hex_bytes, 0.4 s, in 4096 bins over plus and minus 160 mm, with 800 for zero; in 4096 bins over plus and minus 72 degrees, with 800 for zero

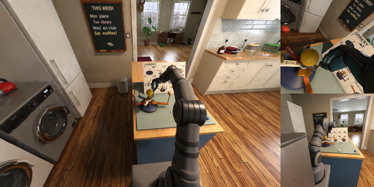R 110 439 594, -12 99 -7, -47 0 88, 5, tips 13 31 104, 20 48 105, 5 49 105. Base. Head -5 39. Camera 1479, 0 63 77, 100 0 0

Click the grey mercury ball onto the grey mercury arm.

7E07FB8A9800800800FE380283F7F47F47E07F48007EC7F4800800800800800
